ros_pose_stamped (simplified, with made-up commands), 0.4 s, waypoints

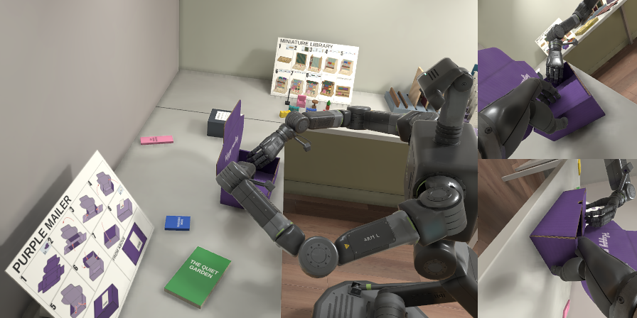R 614 -128 809, 67 2 -74, -2 100 0, 5, tips 16 44 124, 22 63 124, 4 65 124, -13 64 122, -27 66 109. L 585 95 861, 2 -34 -94, -4 94 -34, 43, tips 15 -18 125, 21 -77 125, 4 -75 125, -12 -76 121, -28 -78 109. Base. Camera 367 1104 1658, 20 -81 -56, -95 -30 9
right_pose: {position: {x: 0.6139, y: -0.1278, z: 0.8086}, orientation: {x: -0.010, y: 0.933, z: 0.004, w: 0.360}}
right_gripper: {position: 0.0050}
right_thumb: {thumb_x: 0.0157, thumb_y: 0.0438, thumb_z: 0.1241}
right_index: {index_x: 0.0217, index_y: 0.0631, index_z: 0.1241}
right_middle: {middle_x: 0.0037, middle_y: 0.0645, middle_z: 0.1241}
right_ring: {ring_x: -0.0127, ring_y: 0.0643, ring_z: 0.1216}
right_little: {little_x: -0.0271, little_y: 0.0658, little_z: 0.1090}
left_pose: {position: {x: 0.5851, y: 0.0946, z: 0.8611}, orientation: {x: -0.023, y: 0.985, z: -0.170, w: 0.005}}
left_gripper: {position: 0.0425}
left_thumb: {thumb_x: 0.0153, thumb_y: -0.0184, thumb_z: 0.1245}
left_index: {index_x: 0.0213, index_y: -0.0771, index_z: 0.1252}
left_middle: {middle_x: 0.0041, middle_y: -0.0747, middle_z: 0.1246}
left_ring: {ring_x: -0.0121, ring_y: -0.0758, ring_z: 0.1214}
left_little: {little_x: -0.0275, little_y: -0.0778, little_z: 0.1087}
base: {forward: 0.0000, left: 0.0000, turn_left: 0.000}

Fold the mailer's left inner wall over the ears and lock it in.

right_pose: {position: {x: 0.6136, y: -0.1288, z: 0.8051}, orientation: {x: -0.012, y: 0.932, z: 0.005, w: 0.362}}
right_gripper: {position: 0.0000}
right_thumb: {thumb_x: 0.0173, thumb_y: 0.0599, thumb_z: 0.1173}
right_index: {index_x: 0.0214, index_y: 0.0552, index_z: 0.1218}
right_middle: {middle_x: 0.0040, middle_y: 0.0624, middle_z: 0.1232}
right_ring: {ring_x: -0.0122, ring_y: 0.0617, ring_z: 0.1209}
right_little: {little_x: -0.0271, little_y: 0.0656, little_z: 0.1089}
left_pose: {position: {x: 0.5858, y: 0.0939, z: 0.8331}, orientation: {x: -0.026, y: 0.999, z: -0.020, w: 0.001}}
left_gripper: {position: 0.0428}
left_thumb: {thumb_x: 0.0151, thumb_y: -0.0183, thumb_z: 0.1245}
left_index: {index_x: 0.0208, index_y: -0.0767, index_z: 0.1252}
left_middle: {middle_x: 0.0041, middle_y: -0.0766, middle_z: 0.1254}
left_ring: {ring_x: -0.0121, ring_y: -0.0767, ring_z: 0.1212}
left_little: {little_x: -0.0275, little_y: -0.0779, little_z: 0.1087}
